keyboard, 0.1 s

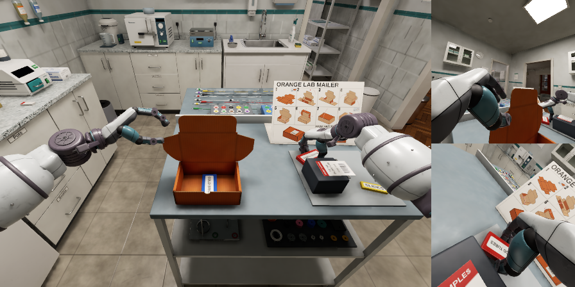R 418 576 654, 10 99 4, -42 0 91, 50, tips 21 20 153, 30 90 155, 6 91 154. L -181 370 540, 86 47 18, -19 63 -75, 40, tips 21 -28 153, 30 -88 154, 6 -88 155. Base. Head 0 38. Camera 1456, 0 62 79, 100 0 0

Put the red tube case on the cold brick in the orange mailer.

R> r2 x15 L> x1
